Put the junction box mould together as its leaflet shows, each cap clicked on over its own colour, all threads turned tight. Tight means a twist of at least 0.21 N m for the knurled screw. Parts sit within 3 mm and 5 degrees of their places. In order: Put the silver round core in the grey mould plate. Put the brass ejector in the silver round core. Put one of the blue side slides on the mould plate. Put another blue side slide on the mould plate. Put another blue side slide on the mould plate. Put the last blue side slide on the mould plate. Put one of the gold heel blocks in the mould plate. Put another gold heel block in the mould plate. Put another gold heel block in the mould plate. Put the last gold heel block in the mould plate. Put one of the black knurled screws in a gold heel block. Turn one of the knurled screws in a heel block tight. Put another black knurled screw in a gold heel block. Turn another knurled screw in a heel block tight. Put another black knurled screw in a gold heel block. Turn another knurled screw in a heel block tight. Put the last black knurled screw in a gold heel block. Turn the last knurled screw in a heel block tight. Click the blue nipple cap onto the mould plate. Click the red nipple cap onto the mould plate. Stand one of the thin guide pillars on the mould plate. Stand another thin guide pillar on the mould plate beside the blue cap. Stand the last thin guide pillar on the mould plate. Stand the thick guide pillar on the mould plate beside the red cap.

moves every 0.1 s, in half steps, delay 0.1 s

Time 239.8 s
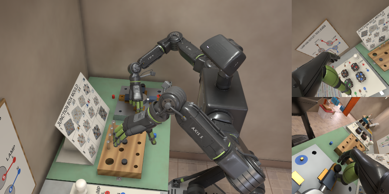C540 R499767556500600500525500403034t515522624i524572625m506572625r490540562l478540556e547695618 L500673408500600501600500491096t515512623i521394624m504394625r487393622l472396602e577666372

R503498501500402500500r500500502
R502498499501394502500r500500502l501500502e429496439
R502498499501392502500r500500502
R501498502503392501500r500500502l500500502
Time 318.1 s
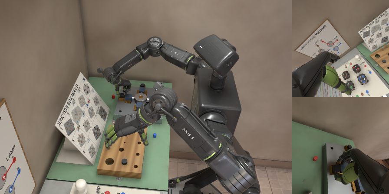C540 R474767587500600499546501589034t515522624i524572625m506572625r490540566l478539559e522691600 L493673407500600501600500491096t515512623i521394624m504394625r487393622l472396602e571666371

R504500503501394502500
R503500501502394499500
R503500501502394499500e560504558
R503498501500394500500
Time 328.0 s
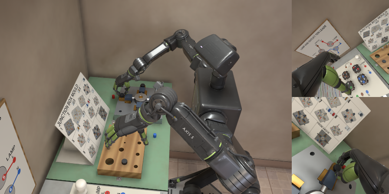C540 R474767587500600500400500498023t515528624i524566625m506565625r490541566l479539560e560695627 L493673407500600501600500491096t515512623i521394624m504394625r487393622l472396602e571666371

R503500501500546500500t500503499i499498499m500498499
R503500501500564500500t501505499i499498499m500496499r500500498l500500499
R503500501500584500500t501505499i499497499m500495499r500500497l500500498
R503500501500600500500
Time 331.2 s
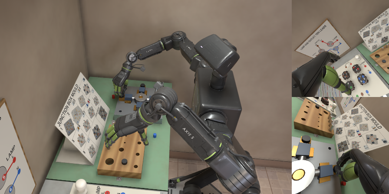C540 R474767587500600499436500423014t514534624i523562625m506563626r491541563l479539557e556697626 L493673407500600501600500491096t515512623i521394624m504394625r487393622l472396602e571666371

Ri500501501l500500501
R502500503501500502500t501495501i500503501m500501500
R502500503501498502500t501491501i500507501m500507500r500500501l500500501
R502500503501496502500t501488501i500509500m500510500l500500501
R502498503498492501500t501490500i500507500r500500501
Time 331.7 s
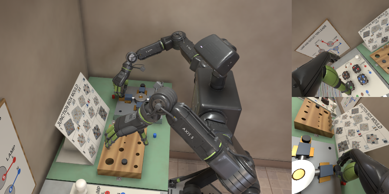C540 R474767587500600500437500422028t515526625i523569626m506569626r491541565l479539559e556697626 L493673407500600501600500491096t515512623i521394624m504394625r487393622l472396602e571666371

R500494500498482501500
R500496500501470502500t500498500
R500496500501450502500
R500498500500432500500
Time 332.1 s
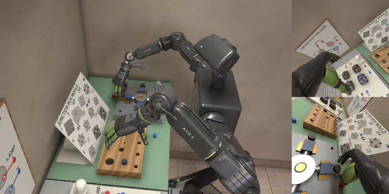C540 R474767588500600500457500410037t515520625i523572626m506572626r491541566l478539559e552698624 L493673407500600501600500491096t515512623i521394624m504394625r487393622l472396602e571666371

R499498498500432500500
R502498499500442500500
R503498501500458500500
R502496499500474500500
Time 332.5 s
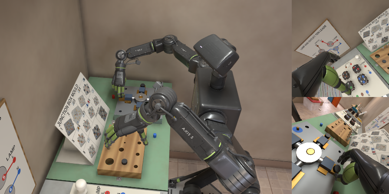C540 R474767587500600500499500400037t515520625i523572626m506572626r491541566l478539559e542700619 L493673407500600501600500491096t515512623i521394624m504394625r487393622l472396602e571666371

R502498499500486500500
hold
R503498501500498500500
hold
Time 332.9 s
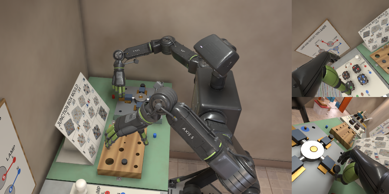C540 R474767587500600499505499400037t515520625i523572626m506572626r491541566l478539559e540701618 L493673407500600501600500491096t515512623i521394624m504394625r487393622l472396602e571666371

R501498502
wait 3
R502508499503500501500
R501516502e497500499
R501512502e496498497
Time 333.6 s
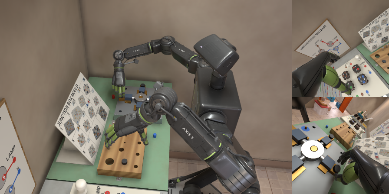C540 R474768587500600501505501400037t515520625i523572626m506572626r491541566l478539559e540701617 L493673407500600501600500491096t515512623i521394624m504394625r487393622l472396602e571666371

hold
hold
R503500501
hold
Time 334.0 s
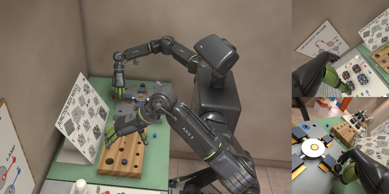C540 R474769588500600501505501400037t515520625i523572626m506572626r491541566l478539559e539701617 L493673407500600501600500491096t515512623i521394624m504394625r487393622l472396602e571666371

hold
R502498499500502500500t500513500i500487500m500487500
hold
Ri500493499m500491499
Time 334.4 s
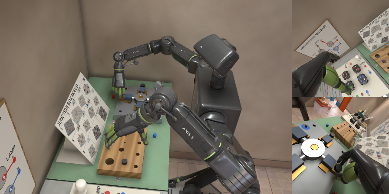C540 R474770587500600501505501400022t515528625i524564627m506564627r491541566l478539559e540701617 L493673407500600501600500491096t515512623i521394624m504394625r487393622l472396602e571666371

Rt501509497i499496498m500497497r500500499
R501498502500502500500t502522492i498490496m500492495r499500497l501500498
R501498502500504500500t503532486i498484494m499486492
R503496501500506500500m499485493r500500497l501500497
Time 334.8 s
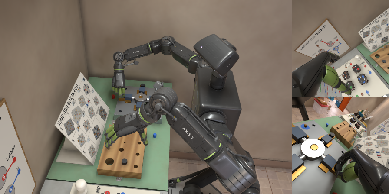C540 R474770588500600501503501400019t515530624i524564626m506564625r490541563l479539558e540701617 L493673407500600501600500491096t515512623i521394624m504394625r487393622l472396602e571666371

R502496499501510502500t504531487i497482494m499484493r500500497
R502496499499526503500l501500498
R502496499498546501500m500484493r500500497l500500498
R503496501500556500500
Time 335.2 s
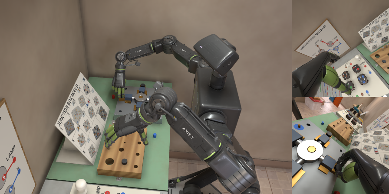C540 R474770588500600501484501401019t515530624i524564626m505564625r490540560l479539555e545700620 L493673407500600501600500491096t515512623i521394624m504394625r487393622l472396602e571666371

R503496501500560500500r500501497l500501498
R503496501498564501500
R503496501499562503500
R503496501501550502500r500501498l500501498
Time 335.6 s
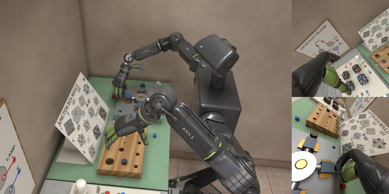C540 R474770587499600501442500419019t515530624i524564626m505564625r490541558l479540553e555698625 L493673407500600501600500491096t515512623i521394624m504394625r487393622l472396602e571666371

R500496500500536500500
R500496500500520500500
Ri497482493r499501499l500501499
hold
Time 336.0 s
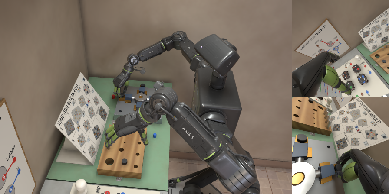C540 R474770587500600501429500430019t514530624i524564626m505564625r490543556l478542551e557697626 L493673407500600501600500491096t515512623i521394624m504394625r487393622l472396602e571666371

hold
R501496502500498500500t503517495i499491497m500492497
Rt500501500i500500501m500499500r501500500
R501496502500496500500t500498500i500502500m500502500
R503498501500494500500t500496500i499504500m500504500
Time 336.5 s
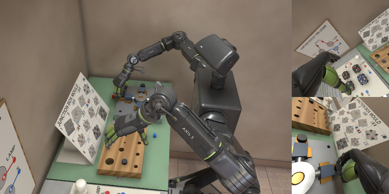C540 R474769587500600501430500429021t514529625i525565626m505565626r490543556l478542551e557697626 L493673407500600501600500491096t515512623i521394624m504394625r487393622l472396602e571666371

R503498501500486500500t500492499i500508499m500509499r500499502l500499501
R503500501500478500500t501492499i499507499m500507499r499499504l501498505
R502500499500464500500t501495500i500504500m501503500r500497505l500498504
R502498499500450500500t501499500r500499506l501499505
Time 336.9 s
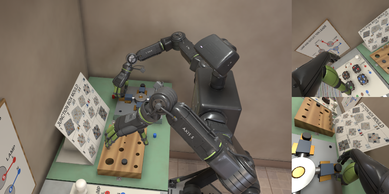C540 R474770588499600501443500418038t515520624i524573625m506573625r490541560l478540554e554698625 L493673407500600501600500491096t515512623i521394624m504394625r487393622l472396602e571666371

R502498499500438500500i500499500l500499504e456504479
R502498499500432500500r500501503l501499504
R499496498500432500500r500500502l500500502
R502498499502438499500t500501501r500500502
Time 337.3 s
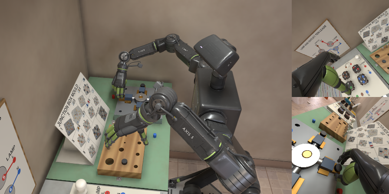C540 R474769588499600500488500401036t515521624i524572625m506572625r490541564l479539559e544700620 L493673407500600501600500491096t515512623i521394624m504394625r487393622l472396602e571666371

R502498499502462499500l500500501
hold
hold
hold
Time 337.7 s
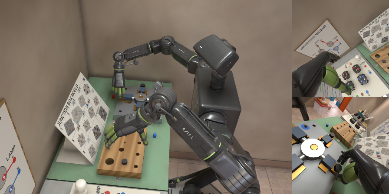C540 R474769587500600501505501400036t515522625i524572625m506572625r490541566l479539560e540701617 L493673407500600501600500491096t515512623i521394624m504394625r487393622l472396602e571666371

Rt500507500i500494500m500494500
Rt500513500i500488500m500488500
Rt500512500i500488500m500488500
Rt500504498i500499499m500499499
